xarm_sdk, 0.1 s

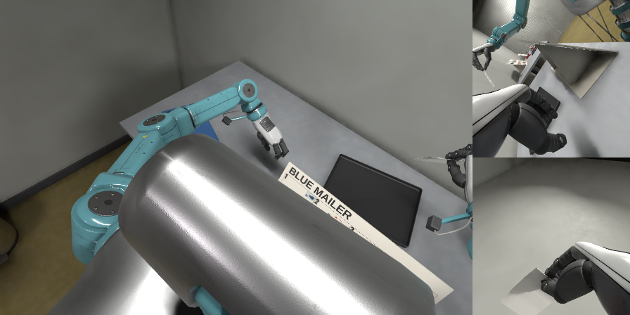R 637 -198 1134, 75 30 -58, 54 21 81, 0, tips 16 41 123, 22 50 125, 5 53 124. L 579 213 917, 19 -15 -97, 20 97 -11, 30, tips 15 -24 124, 21 -69 126, 4 -70 125. Base. Camera 35 -31 1622, 50 36 -79, 60 -80 1
right.set_servo_cartesian([637.4, -198.4, 1133.9, 125.7, -0.2, 111.7])
right.set_gripper_position(0)
right.move_thumb(15.7, 41.5, 122.6)
right.move_index(22.2, 50.1, 125.0)
right.move_middle(4.6, 52.6, 124.1)
left.set_servo_cartesian([578.9, 213.0, 917.0, -173.8, 12.1, 169.5])
left.set_gripper_position(269)
left.move_thumb(15.1, -23.9, 124.4)
left.move_index(20.8, -68.8, 125.6)
left.move_middle(4.4, -69.7, 125.4)
base.move(0.0, 0.0, 0.0)

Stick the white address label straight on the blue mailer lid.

right.set_servo_cartesian([636.9, -197.9, 1134.3, 125.7, -0.1, 111.7])
right.move_thumb(18.9, 59.6, 114.5)
right.move_index(19.0, 33.2, 116.2)
right.move_middle(4.9, 46.0, 120.8)
left.set_servo_cartesian([578.5, 213.4, 917.2, -173.7, 12.2, 169.5])
left.set_gripper_position(268)
left.move_thumb(15.2, -23.9, 124.5)
left.move_middle(4.4, -69.9, 125.5)
base.move(-5.5, 31.6, -1.2)
